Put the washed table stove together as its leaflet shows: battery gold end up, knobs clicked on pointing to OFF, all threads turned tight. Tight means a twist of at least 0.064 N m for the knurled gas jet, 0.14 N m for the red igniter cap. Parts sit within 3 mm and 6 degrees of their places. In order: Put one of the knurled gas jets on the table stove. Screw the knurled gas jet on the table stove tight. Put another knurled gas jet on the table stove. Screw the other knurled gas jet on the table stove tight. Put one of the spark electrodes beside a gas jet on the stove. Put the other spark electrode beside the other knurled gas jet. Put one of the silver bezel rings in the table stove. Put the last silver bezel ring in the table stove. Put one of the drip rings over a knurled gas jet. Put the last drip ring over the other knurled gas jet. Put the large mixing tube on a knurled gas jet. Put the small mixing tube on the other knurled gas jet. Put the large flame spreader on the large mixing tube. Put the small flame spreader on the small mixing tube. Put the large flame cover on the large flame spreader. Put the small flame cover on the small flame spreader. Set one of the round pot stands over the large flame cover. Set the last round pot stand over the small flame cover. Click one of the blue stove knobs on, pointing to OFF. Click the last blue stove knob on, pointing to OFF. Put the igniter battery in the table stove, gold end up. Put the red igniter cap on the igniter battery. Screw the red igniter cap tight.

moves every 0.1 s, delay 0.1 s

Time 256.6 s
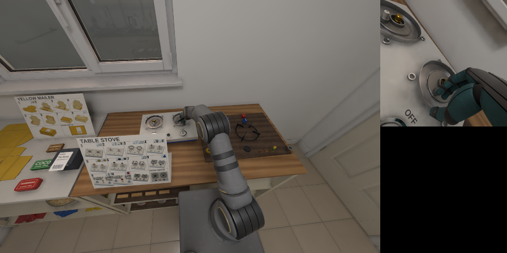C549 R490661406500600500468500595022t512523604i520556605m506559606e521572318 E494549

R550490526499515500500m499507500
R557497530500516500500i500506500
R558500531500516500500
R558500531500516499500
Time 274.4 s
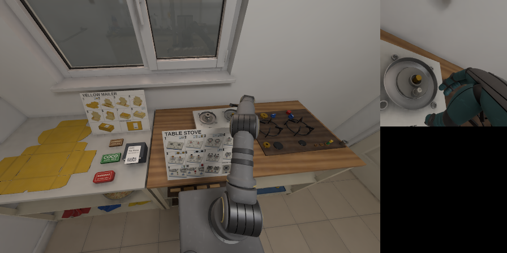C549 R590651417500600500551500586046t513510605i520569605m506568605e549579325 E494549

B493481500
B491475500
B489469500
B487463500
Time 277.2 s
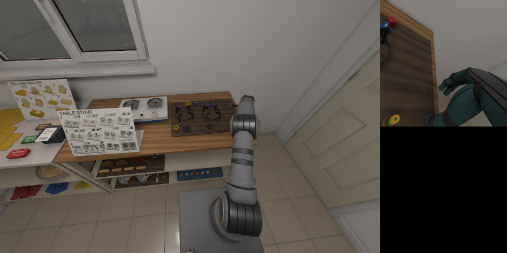C549 R590651417499600500551500586046t513510605i520569605m506568605e549579325 E494549

B490470500
B491477500
B494483500
B496490499
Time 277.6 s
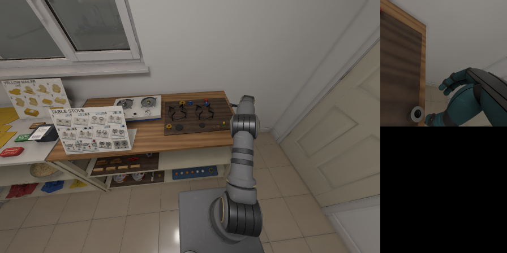C549 R590651417499600500551500586046t513510605i520569605m506568605e549580325 E494549

hold
hold
hold
hold
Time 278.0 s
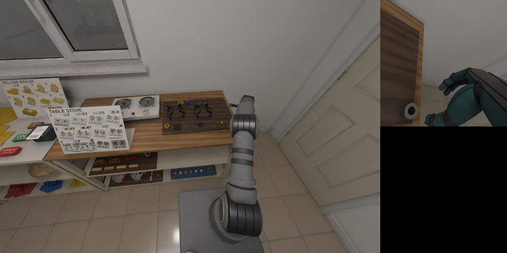C549 R590651417500600500551500586046t513510605i520569605m506568605e549579325 E494549

hold
R499509500
R498520501
R496536502
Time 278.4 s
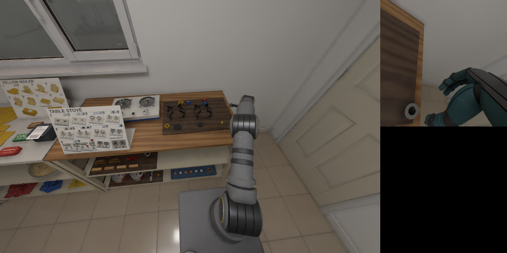C549 R590651417500600500551500586046t513510605i520569605m506568605e549580325 E494549

R496546503
R497547502
R498540501
R499529500
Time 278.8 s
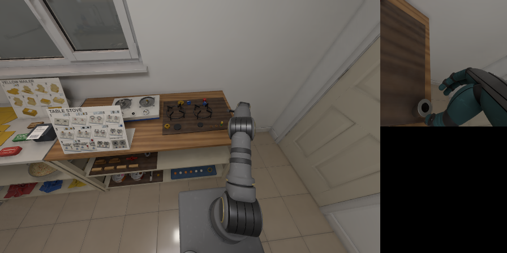C549 R589665417500600500551500586046t513510605i520569605m506568605e549587328 E494549

R500519499
R500510500
R500504500
R500501500
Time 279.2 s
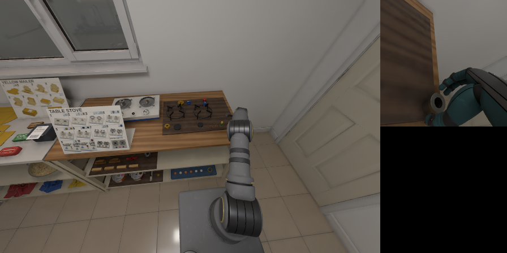C549 R589673417500600500551500586046t513510605i520569605m506568605e550591329 E494549

hold
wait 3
Rt500505500i500495500m500495500
hold
Ri500495500m500495500
